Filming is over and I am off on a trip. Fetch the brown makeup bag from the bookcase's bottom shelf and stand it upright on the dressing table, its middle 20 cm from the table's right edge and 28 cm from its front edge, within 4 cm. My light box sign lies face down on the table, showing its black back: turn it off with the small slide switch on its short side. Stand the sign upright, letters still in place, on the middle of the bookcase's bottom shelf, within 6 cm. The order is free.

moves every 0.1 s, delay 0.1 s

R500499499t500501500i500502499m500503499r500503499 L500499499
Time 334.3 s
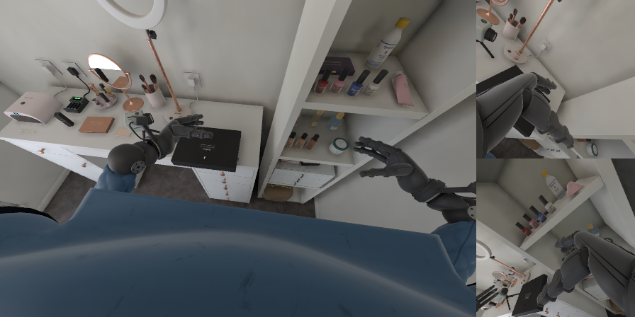C561 R591599304408520533536511593096t517487622i529606624m506607625r482607621e584610205 L475597330591525531540461417096t517513622i529394624m506393625r482393621e407608231

Rt502514502i501510496m500512498r499514494
Rt503523503
Rt505540502i501509496m500509498 L499499499
Rt505537499i501506497m500504499r500503499
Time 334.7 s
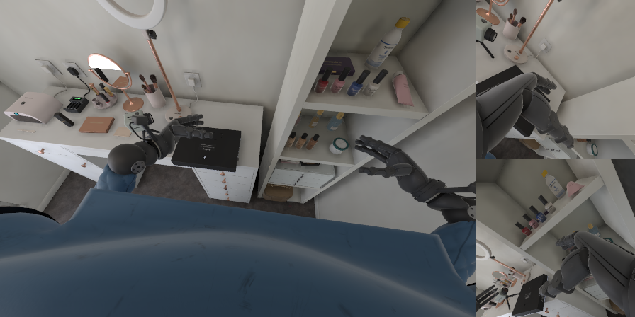C561 R592599304408520533536512593090t520510625i530613620m506619623r481620616e584610205 L475597330591526531540461417096t517513622i529394624m506393625r482393621e407608231

Rt505533496
Rt503523496
Rt502514497
hold
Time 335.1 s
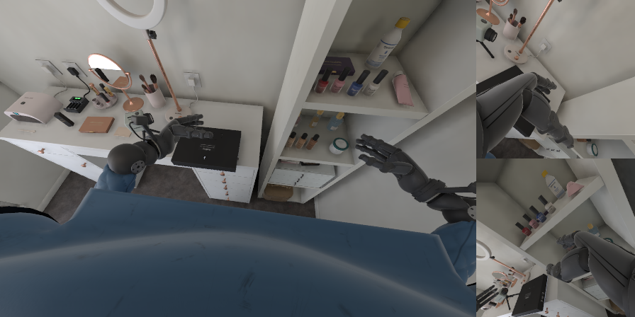C561 R592599304408520533536512593058t524544622i530617619m506621622r481621616e584610205 L475597330591526531540461417096t517513622i529394624m506393625r482393621e407608231

hold
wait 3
R499498499
R499497498
hold
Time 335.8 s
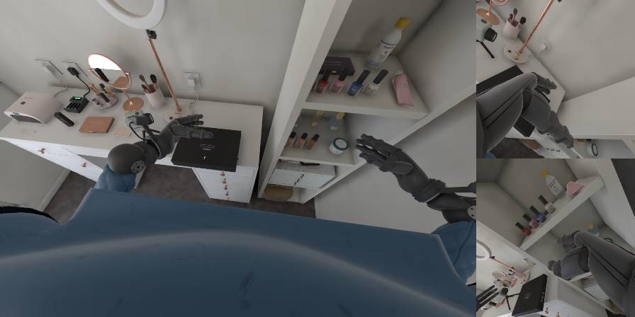C561 R592599304408520533536512593055t525547621i530617619m506621622r481621616e584610205 L475597330591526531540461417096t517513622i529394624m506393625r482393621e407608231

hold
R499499499
R497500499502498498500 L500502501502503503500
R494502500505497495500 L500506504504506506500
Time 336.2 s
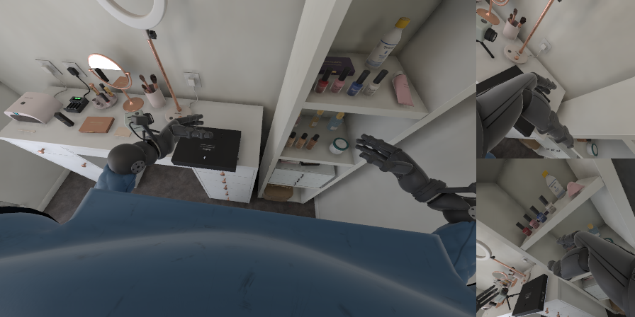C561 R591599304408520532535510593055t525547621i530617619m506621622r481621616e584610205 L475597330591527530539462416096t517513622i529394624m506393625r482393621e406607232

R491504501507495493500 L500509507506509509500
R489505502507494493500 L500511508508511511500
R488506501508494492500 L500512509508512512500
R486507500508494491500e501499499 L500512509508512512500
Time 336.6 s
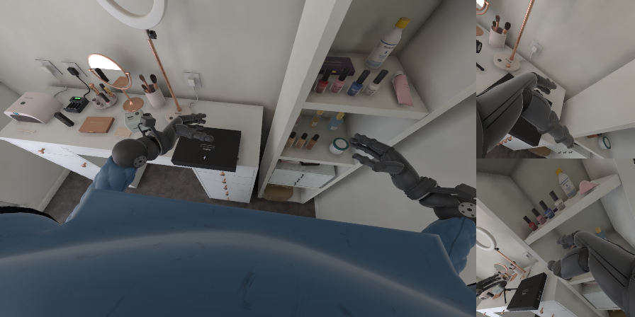C561 R587602305408527527527496596055t525547621i530617619m506621622r481621616e583611207 L476603334590539519530477407096t517513622i529394624m506393625r482393621e397603240

R485507500508494492500e506497495 L500512508508512511500
R485508499508494492500e504498497 L501512507508512511500
R484509500508494492500 L501512508508511512500
R483510500508494491500 L501512509508511512500
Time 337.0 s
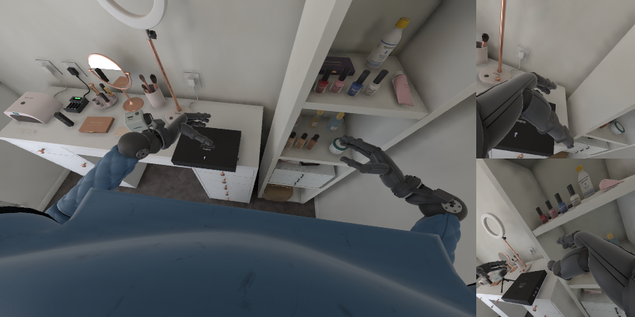C561 R580606305409536523517482597055t525547621i530617619m506621622r481621616e583610206 L476609337585553509515493401096t517513622i529394623m506393625r482393621e390597249

R482511500508493491500 L501512509507512512500
R482511500508493492500e500500500 L501511508507512512500
R481511501508494492500e504498497 L501511508508511512500
R480513500508494492500e501499498 L502512507508511511500
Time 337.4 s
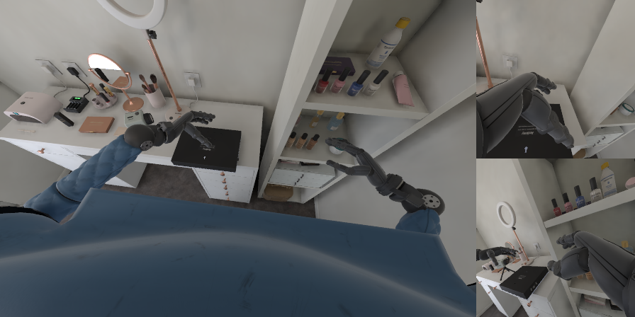C561 R572612306413545519504468595055t525547621i530617619m506621622r481621616e583611205 L476616341574567501497505400096t517513622i529394623m506393625r482393621e386592259

R479514500508494492500 L502512507508512511500
R478514502508494492500 L501512508508512512500
R477514503509494492500e502500502 L501512508508511512500
R478515503508494491500e506499501 L502512507508511512500
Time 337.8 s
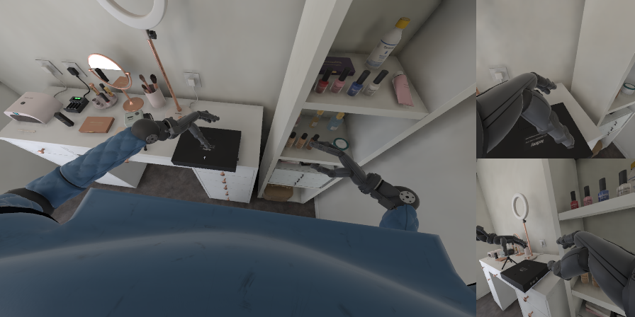C561 R562619307417553517491457590055t525547621i530617619m506621622r481621616e582611206 L477622345561579498478515404096t517513622i529394623m506393625r482393621e386588268

R478515503508494491500e500502505 L503512507508512512500
R477515505508494492500e494504509 L502512508507512512500
R477516506508494492500e497503510 L502512508507512512500
R477516506508493492500e505500509 L503512507508512511500
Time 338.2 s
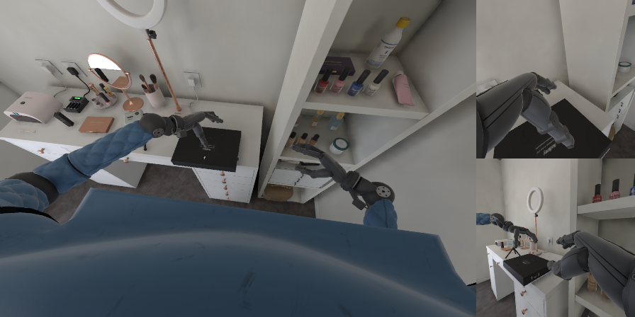C561 R552627309423562516476449582055t525547621i530617619m506621622r481621616e581612209 L477629349545589498457520412096t517513622i529394623m506393625r482393621e387585276

R477516507508493492500e504501511 L503512506508511511500
R477516508509494492500 L502512506508511512500
R477517509509494492500 L502512507508512512500
R477516511508494491500e499502516 L502512507508512512500
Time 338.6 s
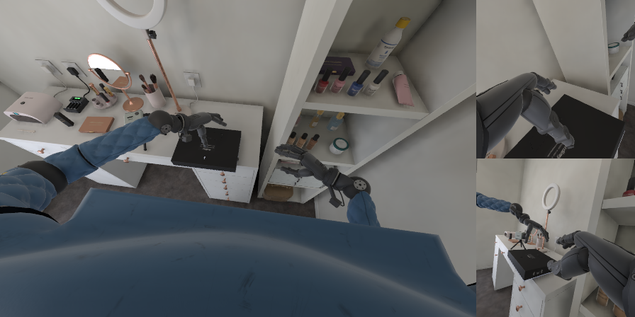C561 R542635313430569517461442572055t525547621i530617619m506621622r481621616e580613214 L477635352529596502439520424096t517513622i529394623m506393625r482393621e391584282

R477516512508494491500e505501518 L502513507508511512500
R478517512508494492500e501501519 L503513507508511512500
R478516513508494492500e497502521 L503513506508512511500
R478515514508494492500e501500523 L502513506508512511500
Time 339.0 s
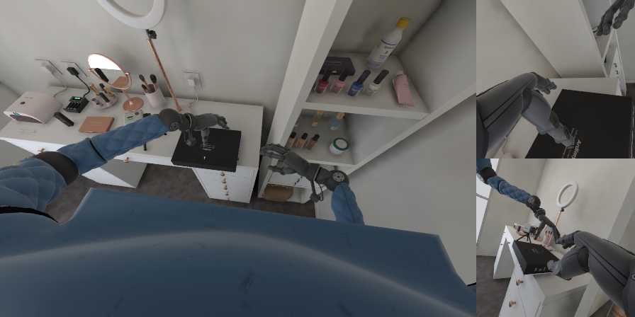C561 R532643319437575520447440561055t525547621i530617619m506621622r481621616e581613222 L478642356513599510423516439096t517513622i529394623m506393625r482393621e395584287

R478516515508494492500e500500525 L502513506508512512500
R479516516509494492500e499499526 L503512507508511512500
R479515517509494492500e499498528 L503513506508511512500
R480515517508494492500e499497529 L502513506507511511500
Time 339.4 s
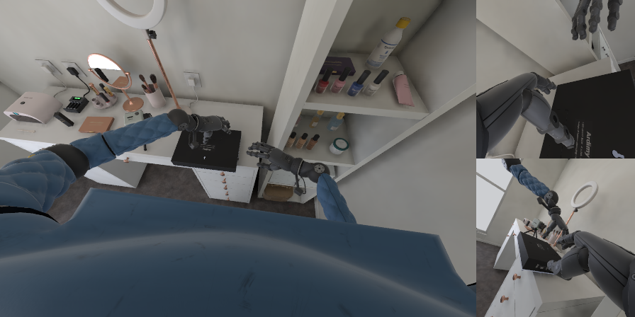C562 R523651327445580524435441547055t525547621i530617619m506621622r481621616e581613234 L478648359497598521411507455096t517513622i529394623m506393625r482393621e400584292

R483512515507495494500e500496526 L502511505506510510500
R488509511505496495500e501496521 L501508503505508508500
R494504505503498497500e501497512 L501503501503504504500
hold
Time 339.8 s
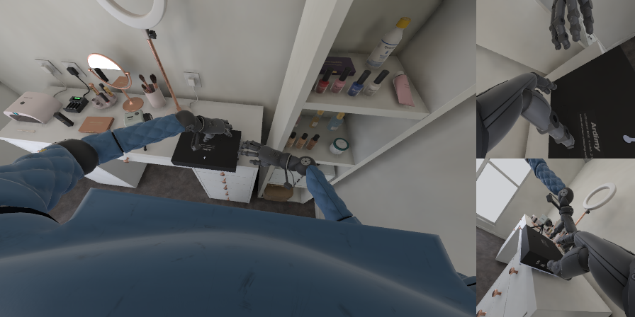C562 R518656332449582527428443539055t525547621i530617619m506621622r481621616e581612242 L479652361489595529406500466096t517513622i529394623m506393625r482393621e404583294

hold
R501499499
hold
hold
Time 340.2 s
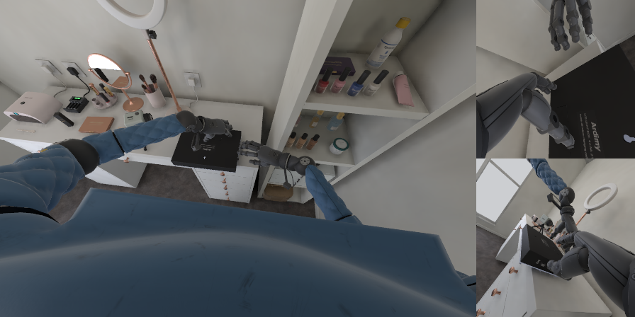C562 R518656332449582527428443539055t525547621i530617619m506621622r481621616e581612242 L479652361489595529406500466096t517513622i529394623m506393625r482393621e404584294

hold
R500498499 L500498498
hold
L500498498
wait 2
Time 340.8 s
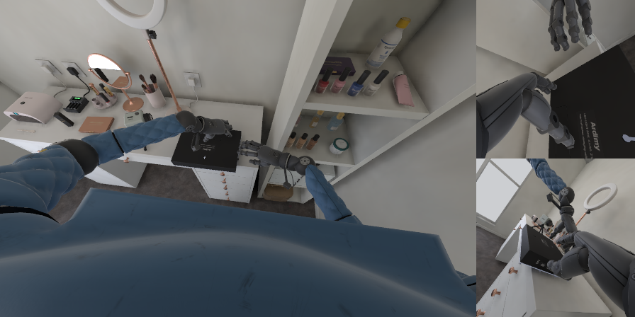C562 R518656332449582527428443539055t525547621i530617619m506621622r481621616e581612242 L478652361489595529406500466096t517513622i529394623m506393625r482393621e403584294

R496503500 L501503500
R491508501 L502508501
R486512502 L502510501
R484514503 L501509501
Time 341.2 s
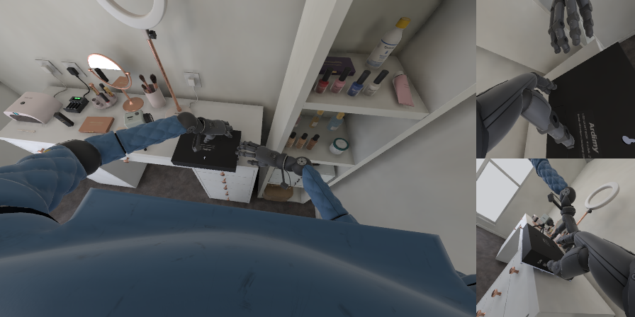C562 R514659333449582527428443539055t525547621i530617619m506621622r481621616e577612244 L479655362489595529406500466096t517513622i529394623m506393625r482393621e405585294

R484514503500499500500 L500508499
R485514503 L499507498
R487510502 L499505498
R490504501 L499505497
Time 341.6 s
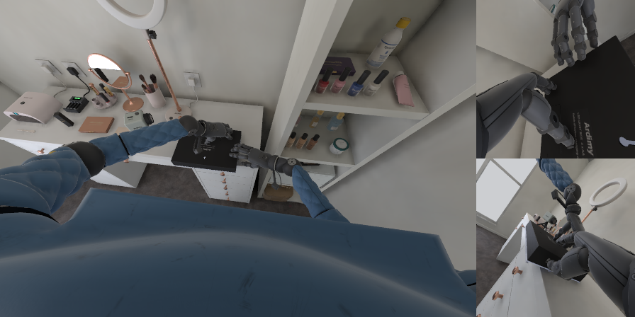C562 R507666335449582526428443538055t525547621i530617619m506621622r481621616e570611248 L479658362490595529406500466096t517513622i529394623m506393625r482393621e406586294

R493501500 L498506497
R495501500 L498507497
hold
L499506497
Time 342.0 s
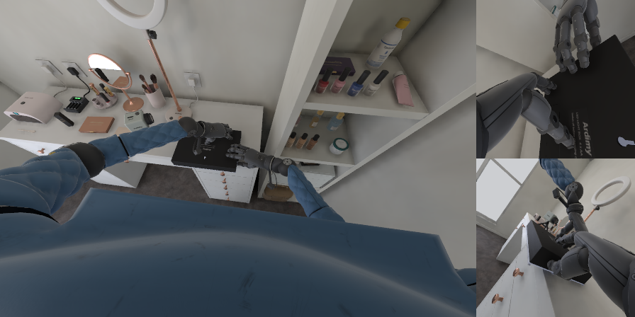C561 R505666335449582526427443538055t525547621i530617619m506621622r481621616e568611250 L479659362492595530406502466096t517513622i529393623m506393625r482393621e406586294

Li500502501
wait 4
R502498500 Li500502501
hold
Li500503501
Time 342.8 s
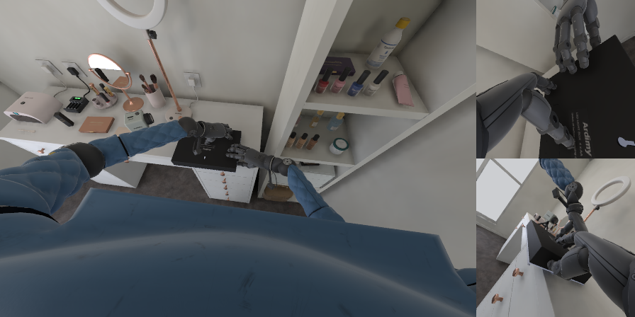C561 R505666335449582526427443538055t525547621i530617619m506621622r481621616e569611250 L479659362492595530406503466096t517513622i529393623m506393625r482393621e406586294

R500499499 Lt501500500
hold
R499499500
R498499502
R498499504 Lt501498501
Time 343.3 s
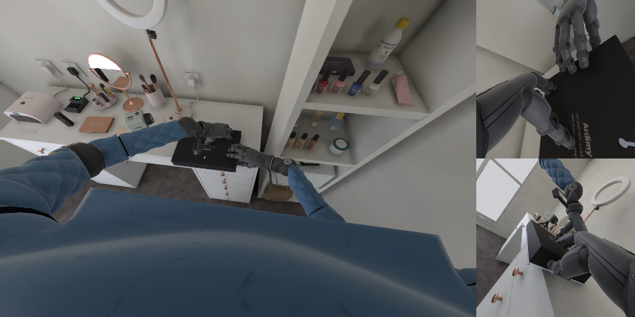C561 R505666336449582526427443538055t525547621i530617619m506621622r481621616e568611250 L479659362492595530406503466096t517514621i529394624m506393625r482393621e406586294

R499499504
R500499504
R501499505
R501499506
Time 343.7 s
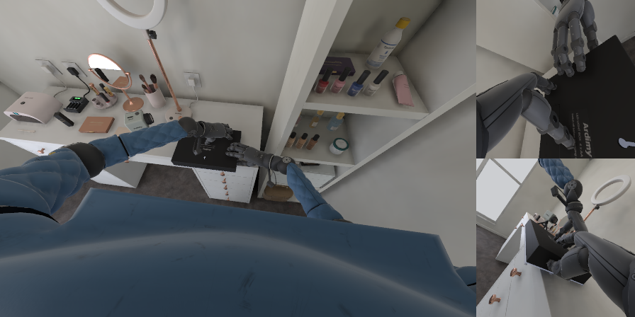C561 R505667338449582526427443538055t526547621i530617619m506621622r481621616e567610253 L479659362492595530406503466096t517513622i529394624m506393625r482393621e406586294

R501498507501501500500
R501499507t499500499
R501499505t499500499
R501499504
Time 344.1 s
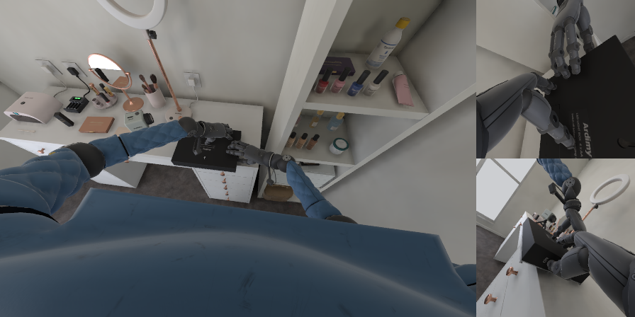C561 R505667340449582527428442538055t526547620i530617619m506621622r481621616e566609255 L479659362492595530406503466096t517513622i529394624m506393625r482393621e406586294

R501498503
Rt498501501 Lt501498501
Li500501500
Rt498502501
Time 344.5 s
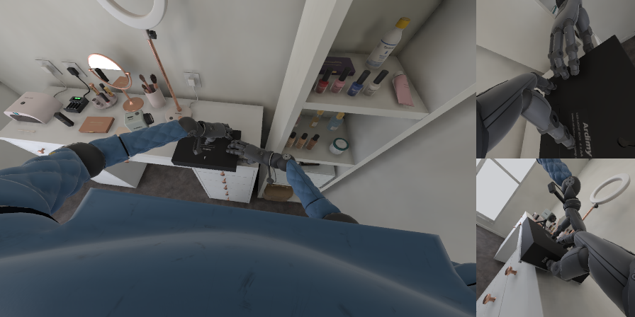C561 R505667341449582527428442538056t526547621i530617619m506621622r481621616e566609256 L479659362491595530406502465096t517513622i529394624m506393625r482393621e406586294

Rt499502500
R504498500 L499502495
R510496498t499501500 L499495495
R517494494500501500500t498500500 L498485496499500502500
R522493488500502500500 L498474497t500501500
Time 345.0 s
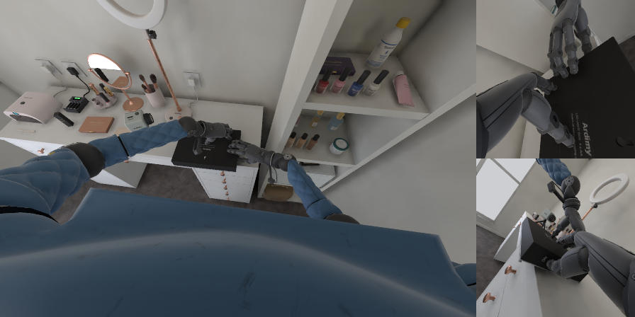C562 R508666340449582527428442538054t526548621i530617619m506621622r481621616e569610253 L478657361490595529406501465096t518512622i529398625m506393625r482393621e405585293

R525491483500506500500 L493472493501498499500i500496499
R526490478500512500500e529507460 L483479487502494497500i501495498
R525489474499516500500e532504455 L474486480502491494500t499501500
R524489473499517500500e525501453 L468489475502490493500
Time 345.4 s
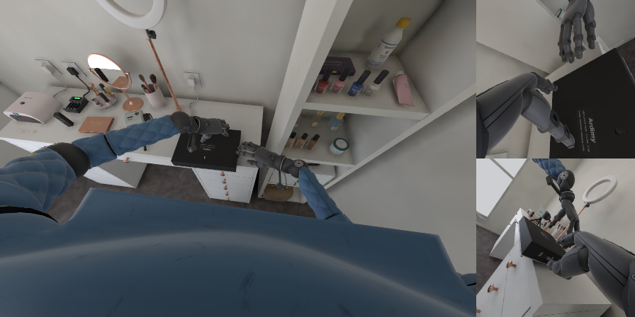C562 R519662333454582533433443548055t525547621i530617619m506621622r481621616e581613236 L473647357491595530409504460096t517513622i529397625m506393625r482393621e394583287

R525490474499517500500 L465492474502489493500
R526492476499517501500 L464495474501489492500
R528493478499518501500 L464497473501489493500
R529495479499518500500 L464499473501488493500
